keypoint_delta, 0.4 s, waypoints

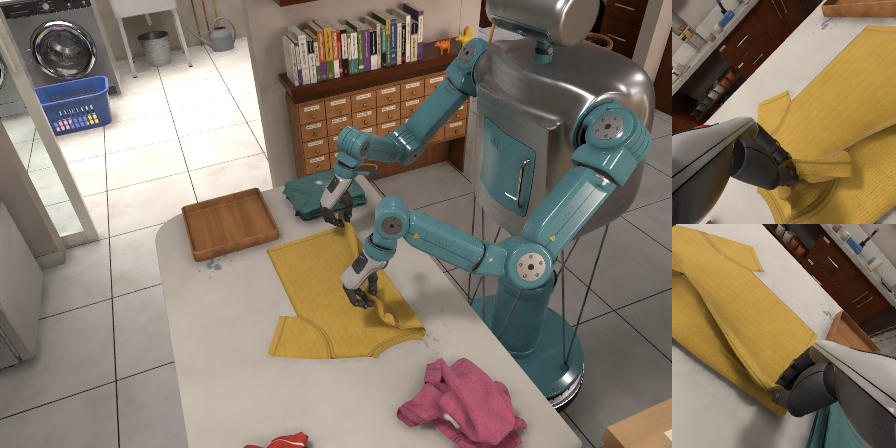R -36 847 1110, 26 96 10, -90 28 -34, 0, tips 15 42 123, 19 57 125, 5 57 124. L 12 833 808, 24 97 9, 90 -26 34, 0, tips 14 -37 126, 21 -51 126, 3 -48 124. Base. Camera 899, -4 61 79, 100 7 0

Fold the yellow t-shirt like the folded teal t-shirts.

R480520493523489509517496507t503524488i500483492m500494497 L476527490515493506516496507t505464483i498522490m502508495
